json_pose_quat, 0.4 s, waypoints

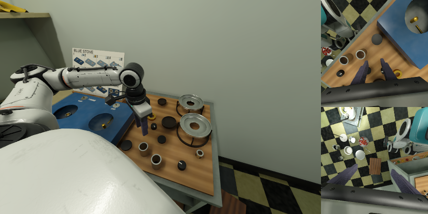R 220 -381 211, 0 0 -100, 0 100 0, 128. L 313 316 118, 0 0 -100, 23 97 0, 47. Base. Head 40 41. Camera 134 54 518, 57 48 -66, 64 -76 0
{"right": {"position": [0.220, -0.381, 0.211], "rotation": [0.000, 0.000, 1.000, 0.000], "gripper": 0.128}, "left": {"position": [0.313, 0.316, 0.118], "rotation": [0.002, -0.117, -0.993, -0.001], "gripper": 0.047}, "base": [0.000, 0.000, 0.000], "head": [0.700, 0.720]}

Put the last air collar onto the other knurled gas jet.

{"left": {"position": [0.372, 0.178, 0.114], "rotation": [0.000, 0.012, -1.000, -0.001]}}
